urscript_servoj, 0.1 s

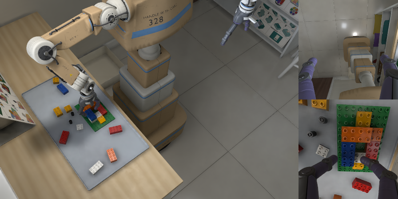R joints 22 93 -84 125 -31 -28 15, 107 -461 75, 0 0 -100, -3 100 0, 46, tips 0 -30 146, 0 33 146. L joints 139 8 -113 82 -84 49 -113, 383 143 485, 0 0 -100, 0 -100 0, 126, tips 0 75 146, 0 -74 147. Torso joints 574. Base. Camera 878 -799 1458, -39 38 -84, 62 78 6
servoj([0.3879, 1.6251, -1.4725, 2.1822, -0.5421, -0.4892, 0.2553]) # right
rq_move(163) # right
set_thumb([0.000, -0.030, 0.146]) # right
set_index([0.000, 0.033, 0.146]) # right
servoj([2.4285, 0.1317, -1.9733, 1.4376, -1.4652, 0.8633, -1.9668]) # left
rq_move(0) # left
set_thumb([0.000, 0.075, 0.146]) # left
set_index([0.000, -0.074, 0.147]) # left
set_torso([0.574])
set_base([0.000, 0.000, 0.0000])

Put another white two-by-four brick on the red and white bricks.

servoj([0.3880, 1.6250, -1.4723, 2.1812, -0.5426, -0.4881, 0.2549]) # right
rq_move(173) # right
set_thumb([0.000, -0.029, 0.146]) # right
set_index([0.000, 0.029, 0.147]) # right
set_base([0.000, 0.000, -0.0002])
